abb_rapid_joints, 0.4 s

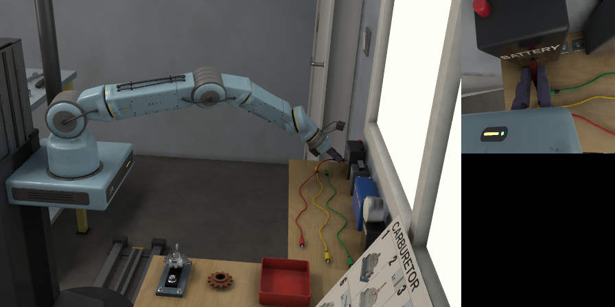R joints -10 74 22 50 101 -29 86, 864 218 59, 77 2 -64, 1 -100 -1, 12. Torso joints 533. Base. Camera 663 -1410 799, -8 91 -42, 99 10 2
MoveAbsJ [-9.9,74.4,22.0,50.4,101.2,-28.6,85.8], vmax, fine, tool0;
g_MoveTo 11.5;
Set_torso [532.7];
Set_base [0.0,0.0,0.0];

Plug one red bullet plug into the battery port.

MoveAbsJ [-9.3,77.1,25.2,44.7,104.8,-30.1,79.0], vmax, fine, tool0;
g_MoveTo 0.0;
Set_base [0.0,0.1,0.0];
